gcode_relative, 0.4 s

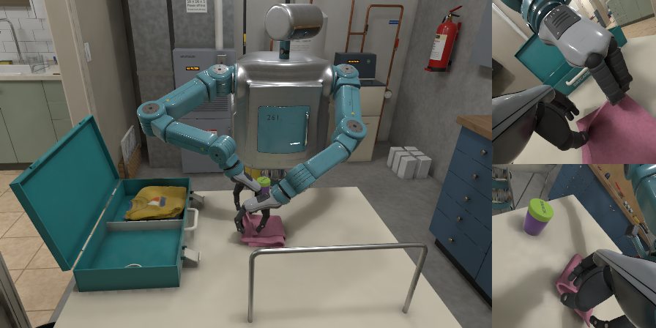R 416 -170 864, 8 -17 -98, 6 98 -17, 25, tips 15 27 124, 21 67 125, 4 67 126. L 508 -161 852, 0 -17 -98, -3 98 -17, 34, tips 15 -22 124, 21 -72 125, 4 -71 125. Base. Camera 1318 -251 1477, -89 8 -45, 8 100 1

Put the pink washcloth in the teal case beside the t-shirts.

T1 G91 G1 X-9.7 Y-10.4 Z22.6 A0.0 B0.0 C0.0 S33.9
T1 M100 (thumb) 0.0 -1.7 -0.4
T1 M100 (index) 0.0 1.5 0.0
T1 M100 (middle) 0.0 1.5 0.0
T2 G91 G1 X-0.2 Y5.4 Z21.0 A0.0 B0.0 C0.0 S34.4
